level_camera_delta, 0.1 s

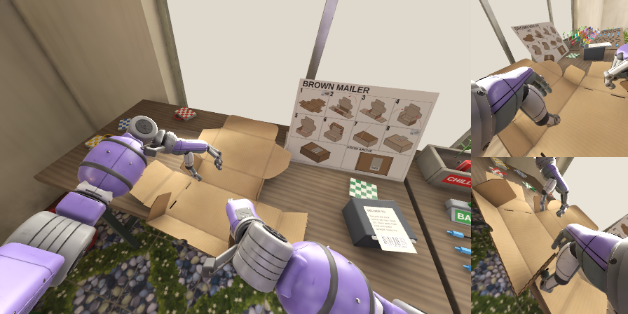R -1 473 214, -3 99 12, -18 -12 98, 36, tips 15 11 112, 15 82 113, 6 44 74, -10 40 66. L -85 450 386, 37 89 -25, -84 20 -50, 55, tips 14 -12 124, 21 -82 125, 4 -82 125, -13 -82 122. Base. Head -1 45. Camera 531, 0 71 71, 100 0 0

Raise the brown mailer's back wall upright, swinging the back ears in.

R486516493501501500499t500500500i500500500m500500499r500500500 L503509497511511511500t500500500i500500500m500500500r500500500 B500500500
